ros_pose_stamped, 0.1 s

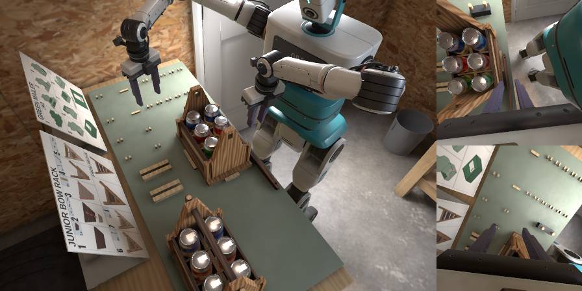R 494 -359 206, 0 0 -100, -99 -12 0, 73. L 287 -22 187, -3 -12 -99, -97 23 0, 32. Base. Camera 883 425 967, -43 -46 -78, -73 68 0
right_pose: {position: {x: 0.4942, y: -0.3592, z: 0.2060}, orientation: {x: -0.748, y: 0.664, z: -0.002, w: 0.000}}
right_gripper: {position: 0.0731}
left_pose: {position: {x: 0.2869, y: -0.0223, z: 0.1872}, orientation: {x: 0.619, y: -0.783, z: 0.040, w: 0.048}}
left_gripper: {position: 0.0324}
base: {forward: 0.0000, left: 0.0000, turn_left: 0.000}

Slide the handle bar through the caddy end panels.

right_pose: {position: {x: 0.4944, y: -0.3592, z: 0.2059}, orientation: {x: -0.748, y: 0.664, z: -0.002, w: 0.000}}
left_pose: {position: {x: 0.2951, y: 0.0240, z: 0.1612}, orientation: {x: 0.620, y: -0.784, z: 0.020, w: 0.029}}
